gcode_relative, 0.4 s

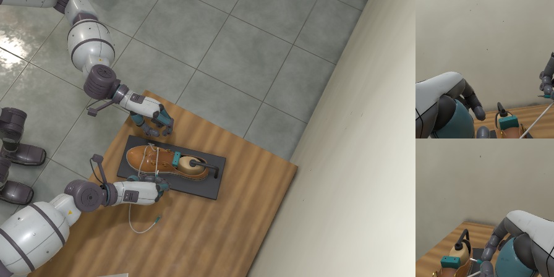R 779 -139 151, 22 55 -80, 97 -18 15, 0, tips 24 48 133, 29 67 136, 9 56 79. L 764 12 138, 55 -39 -74, -82 -9 -56, 3, tips 24 -42 133, 27 -75 135, 9 -54 93. Base. Camera 935 -516 1613, -2 35 -94, 98 19 5

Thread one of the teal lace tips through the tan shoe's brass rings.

T1 G91 G1 X16.1 Y-74.0 Z8.8 A5.2 B0.0 C-1.9 S0.3
T2 G91 G1 X9.3 Y-16.9 Z-1.4 A-5.6 B-2.6 C-2.3 S2.7
